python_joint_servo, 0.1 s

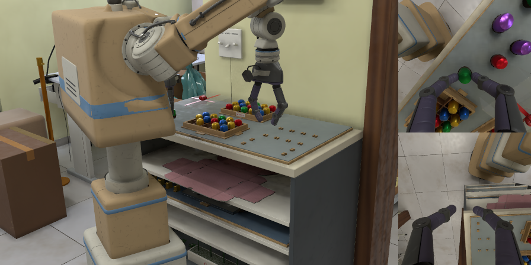R joints 131 38 -118 127 -70 24 71, 316 -259 183, 0 0 -100, -26 96 0, 30, tips 0 -24 146, 0 23 146. L joints 108 57 -117 129 -74 -1 45, 294 340 63, 0 0 -100, 42 91 0, 22, tips 0 20 146, 0 -18 147. Torso joints 550. Base. Camera -338 -1240 550, 40 86 -32, 90 -44 -4
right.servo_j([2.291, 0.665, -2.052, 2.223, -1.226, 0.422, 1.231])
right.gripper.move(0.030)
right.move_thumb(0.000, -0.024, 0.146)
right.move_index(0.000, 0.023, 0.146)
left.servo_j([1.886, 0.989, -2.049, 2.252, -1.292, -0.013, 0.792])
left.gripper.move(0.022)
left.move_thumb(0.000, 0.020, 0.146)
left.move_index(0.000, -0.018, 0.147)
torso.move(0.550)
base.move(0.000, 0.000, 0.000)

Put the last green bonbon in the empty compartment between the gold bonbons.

right.servo_j([2.287, 0.665, -2.054, 2.222, -1.224, 0.416, 1.231])
right.move_thumb(0.000, -0.023, 0.146)
left.servo_j([1.987, 0.891, -2.082, 2.255, -1.266, 0.074, 0.881])
left.gripper.move(0.007)
left.move_thumb(0.000, 0.015, 0.144)
left.move_index(0.000, -0.011, 0.144)
torso.move(0.552)
